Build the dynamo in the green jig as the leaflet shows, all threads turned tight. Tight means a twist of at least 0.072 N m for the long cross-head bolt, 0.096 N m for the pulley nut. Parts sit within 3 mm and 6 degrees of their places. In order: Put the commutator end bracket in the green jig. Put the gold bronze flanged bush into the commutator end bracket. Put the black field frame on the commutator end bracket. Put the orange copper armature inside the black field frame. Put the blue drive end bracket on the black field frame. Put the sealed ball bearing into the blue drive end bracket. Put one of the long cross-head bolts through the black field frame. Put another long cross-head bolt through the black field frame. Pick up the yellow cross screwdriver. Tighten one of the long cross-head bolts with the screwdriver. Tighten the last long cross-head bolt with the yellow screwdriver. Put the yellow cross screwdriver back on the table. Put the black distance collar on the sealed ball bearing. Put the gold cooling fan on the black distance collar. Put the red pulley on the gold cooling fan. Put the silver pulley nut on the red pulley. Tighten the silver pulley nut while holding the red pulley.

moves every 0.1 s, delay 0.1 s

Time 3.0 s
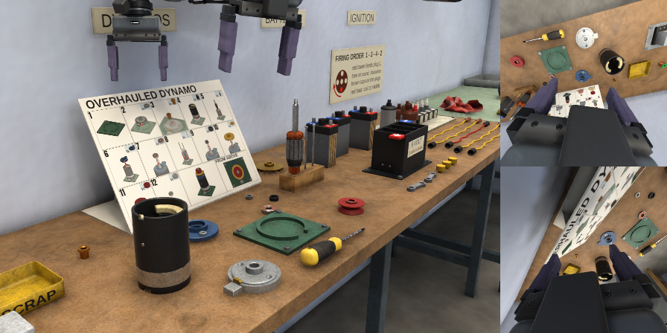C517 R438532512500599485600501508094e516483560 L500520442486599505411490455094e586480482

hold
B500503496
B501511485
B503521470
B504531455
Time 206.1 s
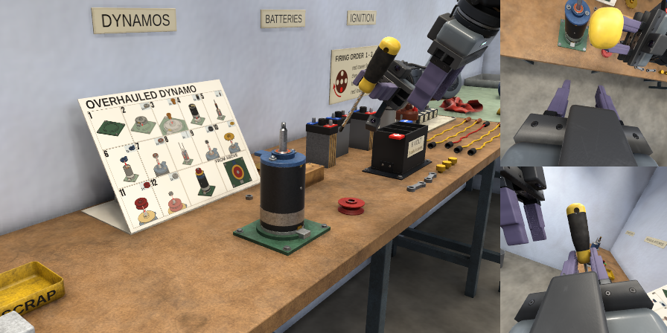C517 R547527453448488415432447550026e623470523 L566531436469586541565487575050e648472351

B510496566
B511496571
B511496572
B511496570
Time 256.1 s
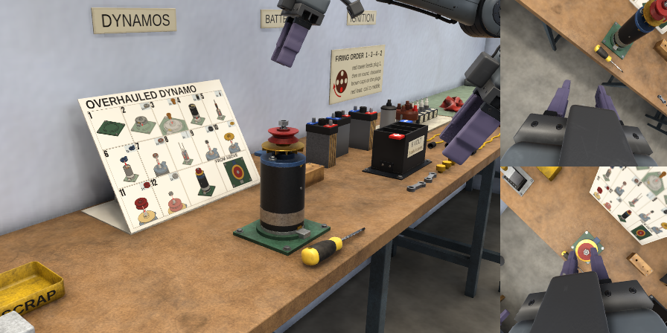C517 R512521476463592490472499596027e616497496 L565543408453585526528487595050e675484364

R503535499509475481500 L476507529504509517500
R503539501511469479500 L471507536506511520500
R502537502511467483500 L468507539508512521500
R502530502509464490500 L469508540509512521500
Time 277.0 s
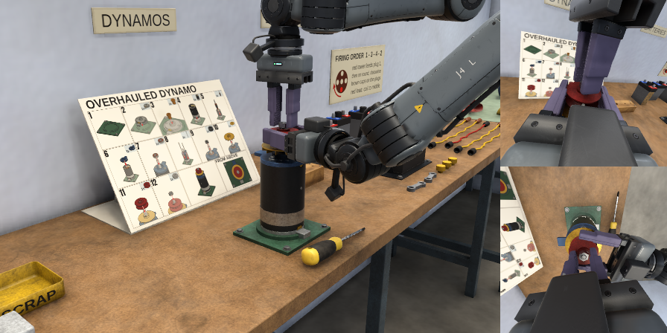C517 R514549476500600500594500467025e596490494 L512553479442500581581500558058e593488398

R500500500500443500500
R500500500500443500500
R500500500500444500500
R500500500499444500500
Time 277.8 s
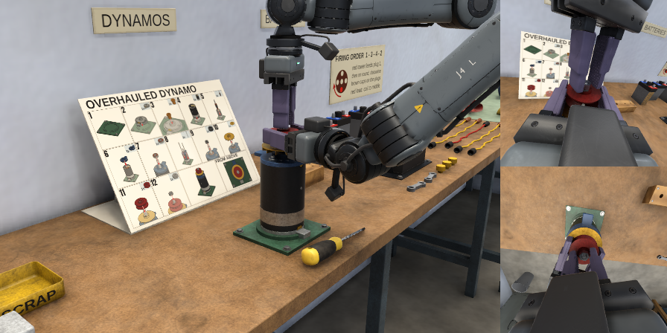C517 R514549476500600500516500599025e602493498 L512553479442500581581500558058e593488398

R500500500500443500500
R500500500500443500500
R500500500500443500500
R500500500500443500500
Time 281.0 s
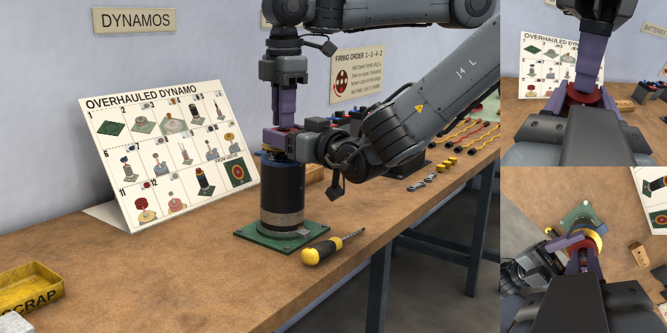C517 R514549476500600500480500598016e602493497 L512553479442500581581500558058e593488398

R501500499500557500500
R500500500500557500500
R500500500500557500500
R500500500500556500500
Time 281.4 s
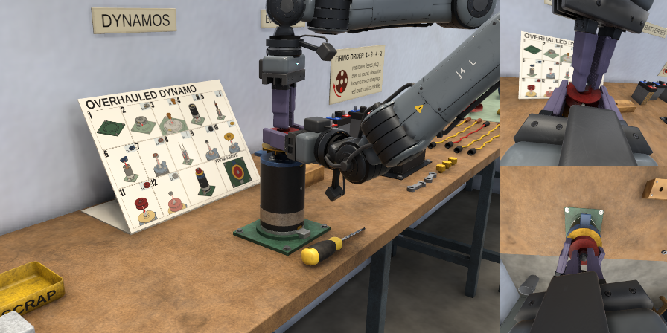C517 R514549476500600500562500578016e601492497 L512553479442500581581500558058e593488398

R500500499500557500500
R500500499500557500500
R500500499500556500500
R500500500500556500500
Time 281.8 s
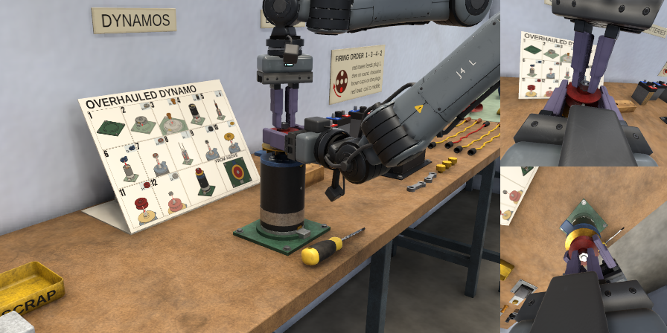C517 R514549476500600500600500503016e597491494 L512553479441500581581500559058e593488398

R500500500500557500500
R500500499500553500500
R500500499500532500500
R500500499500511500500
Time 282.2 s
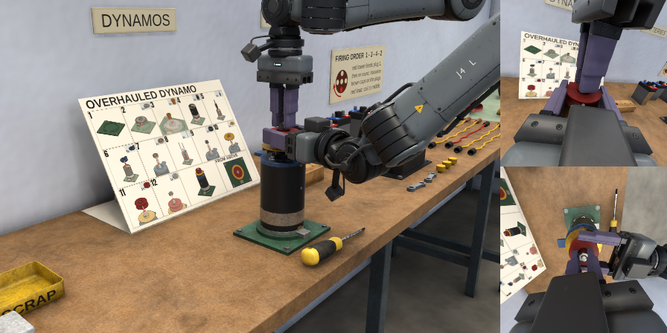C517 R514550476500600500572500430016e593488490 L512553479441500581581500559058e593488398

hold
hold
R500500500500499500510
R500500500500499500509
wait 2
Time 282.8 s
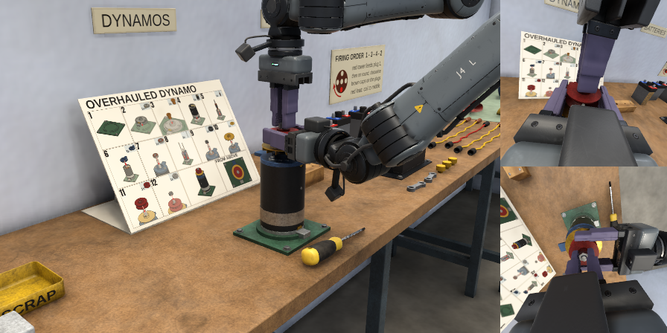C517 R514550476500600500569500428016e593488490 L512553479442500581581500558058e593488398

hold
R500500500
R500500500500487500500
R500500500500464500500
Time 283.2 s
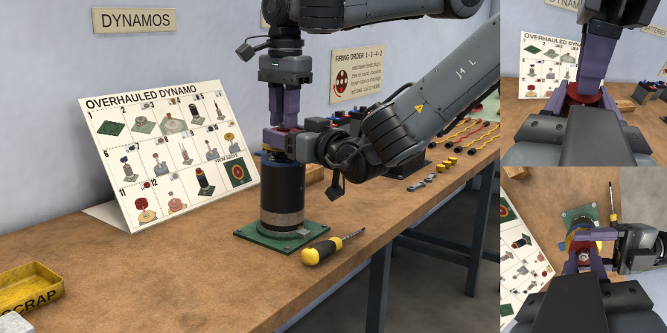C517 R514549476500600500571500430025e594488491 L512553479442500581581500558058e593488398

R500500501500448500500
R500500500500443500500
R500500500500443500500
R500500500500444500500
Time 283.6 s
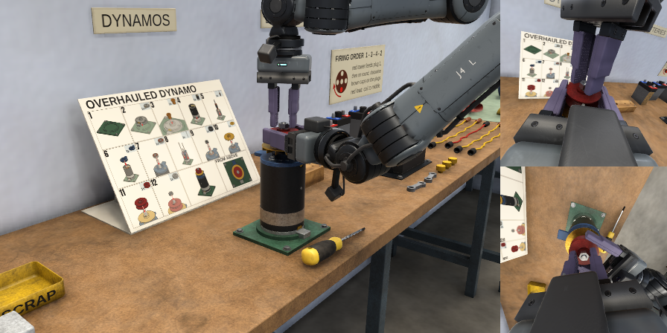C517 R514550476500600500599500489025e597491494 L512553479442500581581500558058e593488398

R500500501500444500500
R500500500499443500500
R500500500499443500500
R500500500500443500500
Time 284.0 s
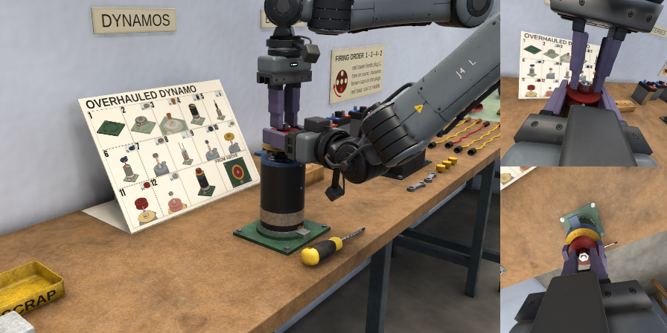C517 R514549476500600500565500576025e601493497 L512553479442500581581500558058e593488398

R500500500500443500500
R499500500500443500500
R500500499500444500500
R500500499500444500500
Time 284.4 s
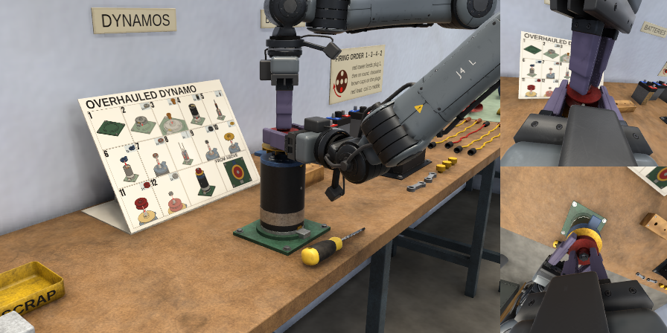C517 R514550476500600500483500599025e602493498 L512553479442500581581500558058e593488398

R500500500500443500500
R500500500500443500500
R500500500500443500500
R500500500500443500500
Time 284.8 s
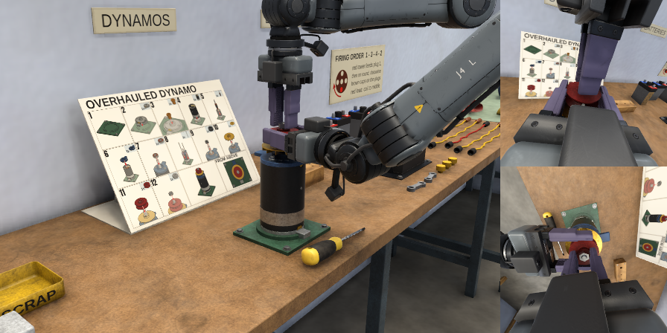C517 R514550476500600500414500551025e601492498 L512553479442500581581500558058e593488398

R500500500500443500500
R500500500500443499500
R499499500500444499500
R499499500500443500500
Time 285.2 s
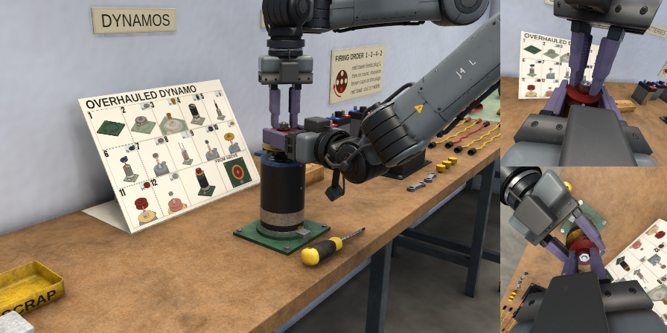C517 R514550476500600500403500477025e598491498 L512553479442500581581500558058e593488398

R500500500500443500500
R501501500500443500500
R500500500500456500475
R500500501500480499500e496498500
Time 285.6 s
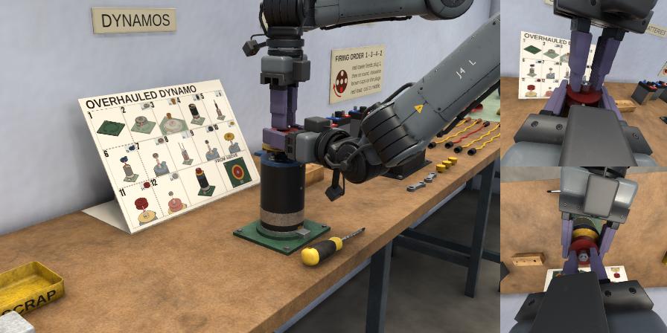C517 R514550476499600500455500411025e591488500 L512553479442500581581500558058e593488398

hold
R501500499499500500500
hold
hold
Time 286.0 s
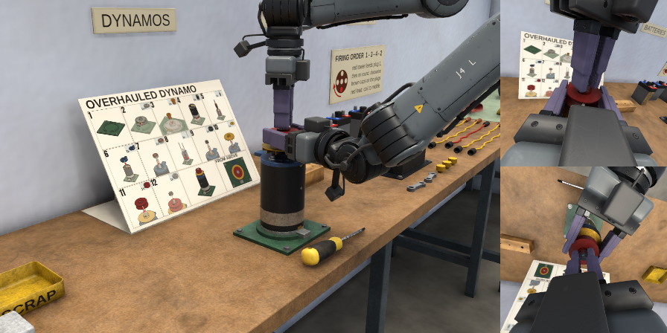C517 R514549476500600500472500404016e591488500 L512553479442500581581500558058e593488398

R501500499500513500500
R501500499500535500500
R500501499500550500500
R500501499500555500500
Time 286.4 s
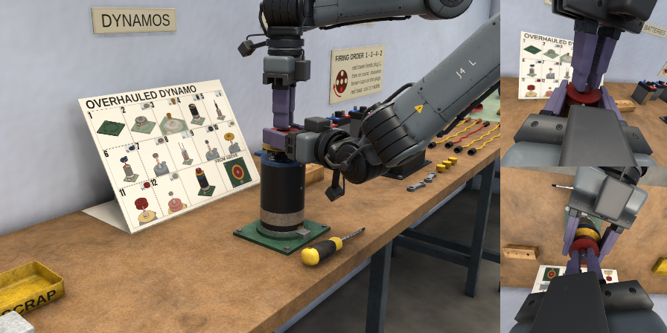C517 R514549476500600500442500418016e594490499 L512553479442500581581500558058e593488398

R501501499499555500500
R501501499499555500500
R500501499500556500500
R500501499500556500500
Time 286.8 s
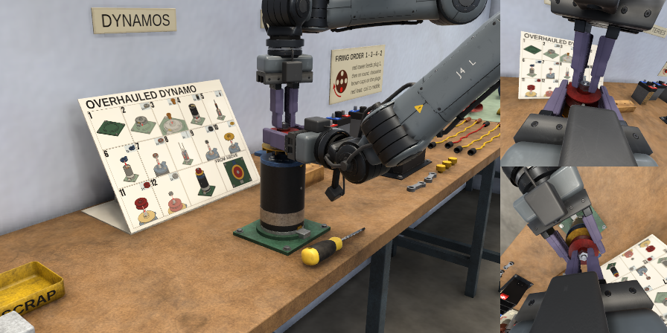C517 R514550476500600500401500487016e599492498 L512553479442500581581500558058e593488398

R500501499499556500500
R500501499499556500500
R500501499500555500500
R500501499500555500500
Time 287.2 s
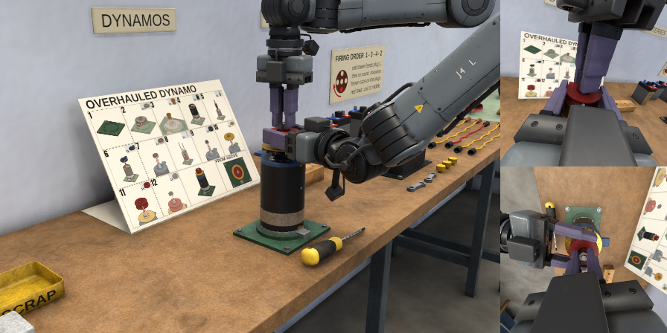C517 R514550476500600500424500565016e602493498 L512553479442500581581500558058e593488398

R500501499499556500500
R500501499500556500500
R500501499500555500500
R500501500499555500500
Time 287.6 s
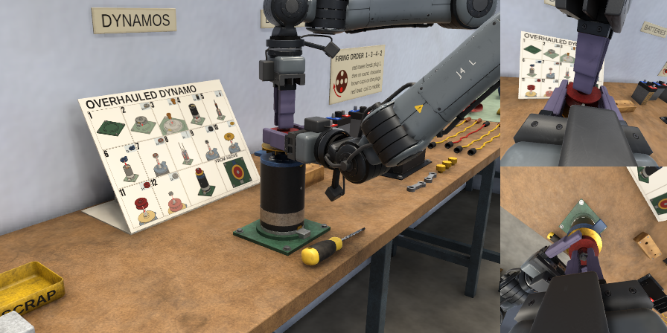C517 R514550476500600500486500599016e602493498 L512553479442500581581500558058e593488398

R500501500500556500500
R500501500500556500500
R500500500500555500500
R500500500500555500500
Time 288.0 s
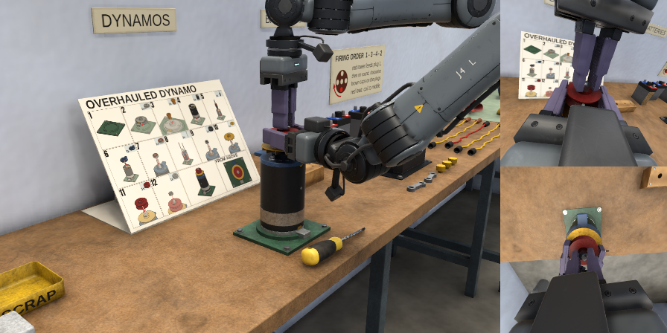C517 R514550476500600500564500577016e601492497 L512553479442500581581500558058e593488398

R500500500500555500500
R500500500500554500500
R500500500500554500500
R500500500500554500500
